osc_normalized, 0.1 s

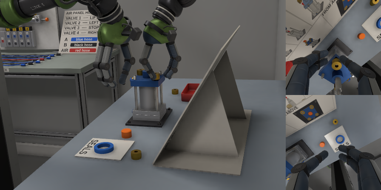R 520 -214 176, -3 -6 -100, -41 -91 7, 24, tips 0 -21 145, 12 20 146, -12 20 147. L 589 -41 151, 0 0 -100, -82 -58 0, 26, tips 0 23 146, 12 -20 147, -12 -20 147. Base. Camera 836 -1016 387, -29 92 -28, 96 28 -5

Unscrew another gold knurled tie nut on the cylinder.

[0.000, 0.000, 0.000, 0.000, 0.000, 0.000, 0.63, 0.000, 0.000, 0.000, 0.000, 0.000, 0.000, 0.000, 0.000, 0.000, -0.049, 0.038, 0.000, 0.000, 0.000, 0.000, 0.64, 0.000, 0.000, 0.000, 0.000, 0.000, 0.000, 0.000, 0.000, 0.000, 0.000, 0.000, 0.000]
